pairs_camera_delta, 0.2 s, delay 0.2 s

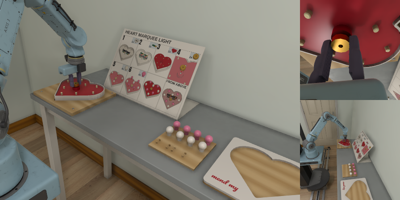R -319 -80 1057, -6 88 46, 61 -33 72, 26. Base. Camera 1303, 6 -88 -47

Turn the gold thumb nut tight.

position x=+6 y=+7 z=-10 rotation rx=-2.9 ry=+46.4 rz=+24.1 grip=-26 | base forward=+0 left=+0 turn_left=+0.0
